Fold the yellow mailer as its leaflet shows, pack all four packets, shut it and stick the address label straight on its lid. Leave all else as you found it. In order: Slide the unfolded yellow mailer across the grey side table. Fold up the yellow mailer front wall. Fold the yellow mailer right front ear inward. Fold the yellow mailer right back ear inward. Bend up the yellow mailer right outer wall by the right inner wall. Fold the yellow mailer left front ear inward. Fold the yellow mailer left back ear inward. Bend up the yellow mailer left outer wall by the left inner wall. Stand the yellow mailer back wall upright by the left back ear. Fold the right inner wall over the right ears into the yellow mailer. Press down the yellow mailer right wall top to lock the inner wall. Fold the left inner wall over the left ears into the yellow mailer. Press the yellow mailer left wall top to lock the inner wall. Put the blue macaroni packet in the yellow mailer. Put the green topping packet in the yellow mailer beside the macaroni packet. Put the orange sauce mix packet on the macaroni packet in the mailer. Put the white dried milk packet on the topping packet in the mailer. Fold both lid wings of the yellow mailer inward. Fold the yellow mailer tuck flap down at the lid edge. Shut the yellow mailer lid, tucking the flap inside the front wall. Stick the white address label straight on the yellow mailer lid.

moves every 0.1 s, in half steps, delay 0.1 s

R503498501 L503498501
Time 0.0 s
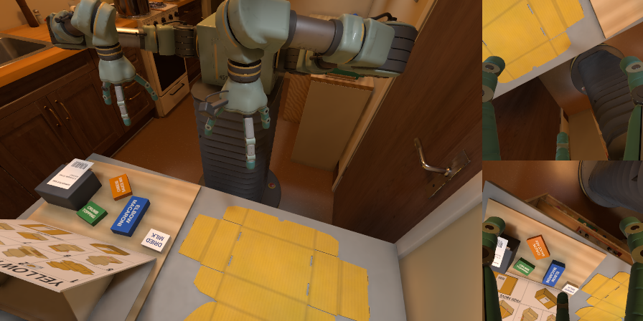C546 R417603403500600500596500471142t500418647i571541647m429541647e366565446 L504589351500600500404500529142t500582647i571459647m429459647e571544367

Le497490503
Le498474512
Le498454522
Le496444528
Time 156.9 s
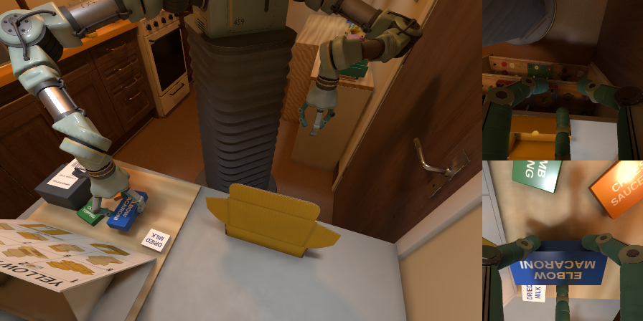C546 R419646342500600500567500574066t500461646i532517646m459524647e383552390 L564621405500600500595500531042t500529646i524486647m475485647e624561443

R525354514
R548360523500502500500
R579390541
R607420551500502500500i494499499m514493498
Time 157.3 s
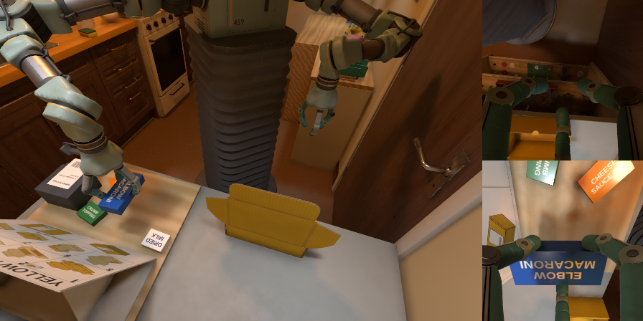C546 R423626343500600500568500573065t500461646i532517646m458523647e379543393 L564621405500600500595500531042t500529646i524486647m475485647e624561443

R628454560
R639476564500504500500
R642488567
R644494566m512492498
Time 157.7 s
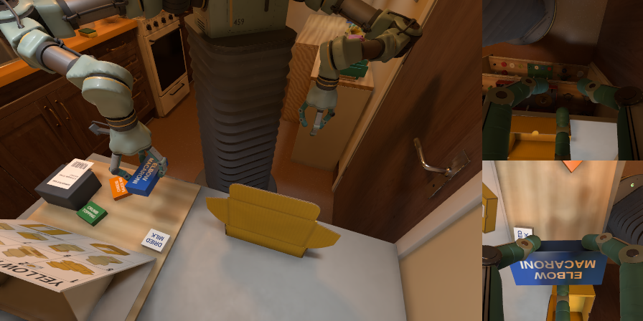C546 R439618351500600500569500573065t500461646i533516646m459524647e382545389 L565621405500600500595500531042t500529646i524486647m475485647e624561443

R646496561
R650496551500502500500
R653496530500504500500
R654496506
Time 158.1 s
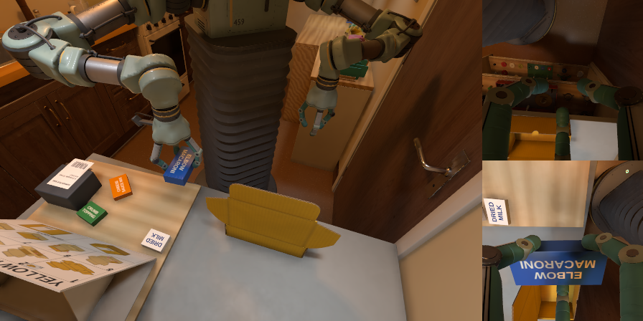C546 R463618360500600500570500572065t500461646i533516646m459524647e393554379 L564621405500600500595500531042t500529646i524486647m475485647e624561443

R651496479
R649496457499502498500
R644496441499502498500t500504499i494501499m511491498
R641496432499504498500
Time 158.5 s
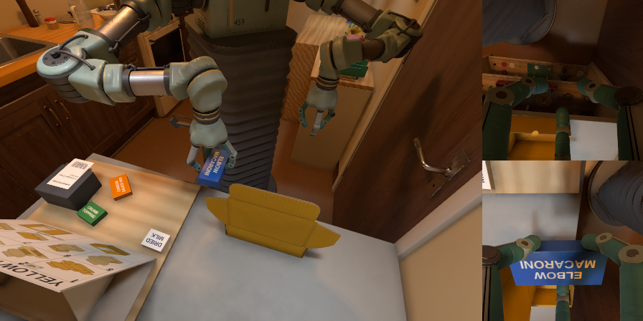C546 R486618357500600500571500571065t500461646i533516646m459524647e413560366 L565621405500600500595500531042t500529646i524486647m475485647e624561443

R636502427
R631512429t500505499i493501499m512492498
R608544441500502500500m513492498
R578578457t500506499i493500499
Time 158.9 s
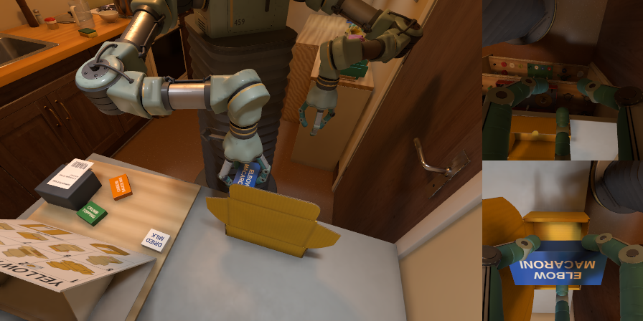C546 R506620346500600500572500569065t500461646i532516646m459523647e435563359 L565621405500600500595500531042t500529646i524486647m475485647e624561443

R544602476499502498500
R520608490497502499500
R504580498
R499548503
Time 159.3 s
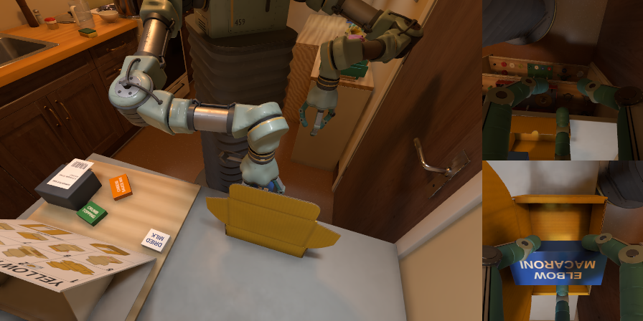C546 R515634342500600501573500569065t500462646i532516646m459523647e446571361 L565621405500600500595500531042t500529646i524486647m475485647e624561443

Rt500504499i494501499m512492498
R499504503m511492498
hold
hold
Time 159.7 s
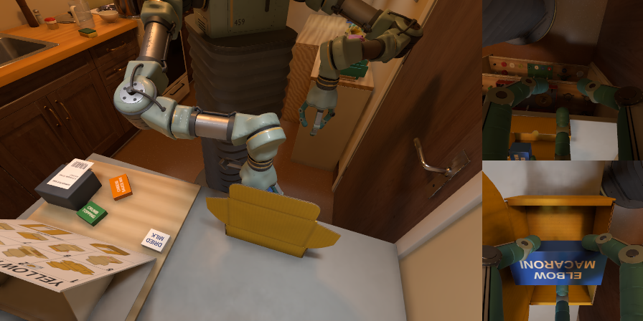C546 R514638342500600500573500569065t500461646i532516646m458523647e447575362 L565621405500600500595500531042t500529646i524486647m475485647e624561443

hold
Ri495499499m513493498
hold
hold
R497498503
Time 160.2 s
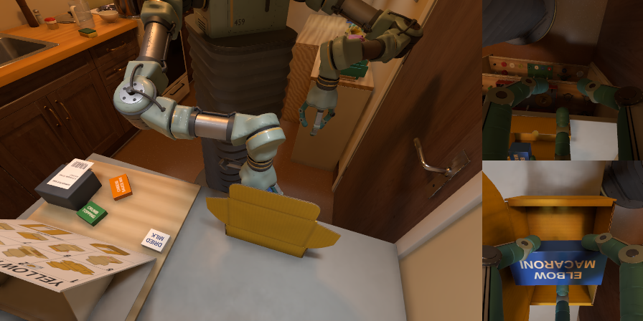C546 R514638342500600500573500569065t500461646i532516646m459524647e447575362 L565621405500600500595500531042t500529646i524486647m475485647e624561443

hold
hold
R499496503
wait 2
R499518503i494501499m512492498
R499540503
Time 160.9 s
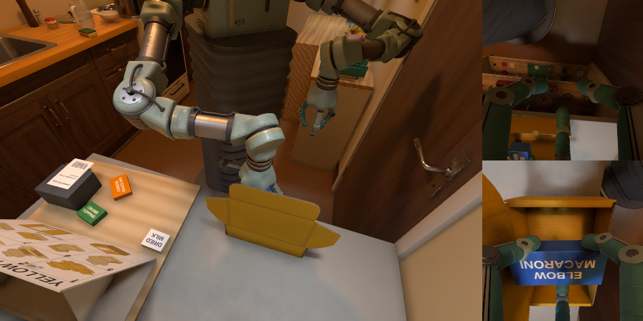C546 R514638342500600500573500569065t500461646i532516646m459524647e446575362 L565621405500600500595500531042t500529646i524486647m475485647e624561443

R499564503
R499576503
R498578501
R498574501
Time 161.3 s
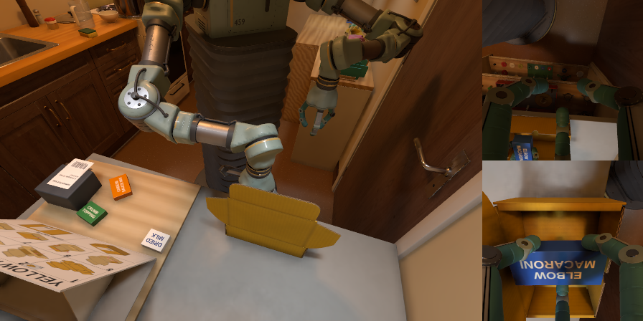C546 R514646342500600500573500569065t500461646i532516646m459524647e447579365 L565621405500600500595500531042t500529646i524486647m475485647e624561443

R499564503
R499552503t500503499i495501499m509493499
R499534503t500501500i498500500m503498500
Rt500499500i501500500m499501500
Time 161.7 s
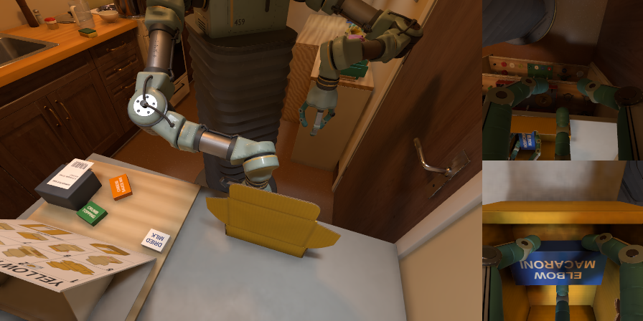C546 R514656342500600500573500569065t500461646i532516646m459524647e449584368 L565621405500600500595500531042t500529646i524486647m475485647e624561443

Rt500498500i502501500m499501500
Rt500497500i503502500m498501500
Rt500496500i504503500m497502500
Rt500488500i512509500m491505499
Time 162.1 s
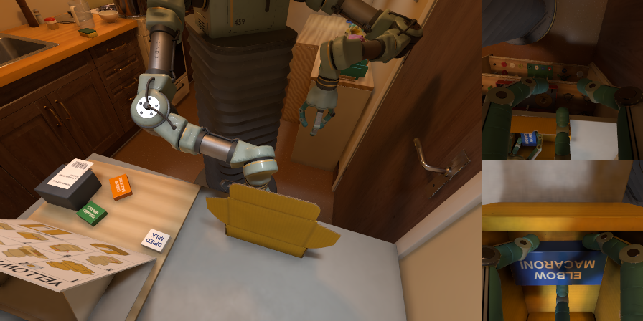C546 R514660342500600500573500569069t500459646i534516646m457525647e450586369 L565621405500600500595500531042t500529646i524486647m475485647e624561443

Rm494504499
Rm498501499
Ri503503500m503499500
Rm504498500
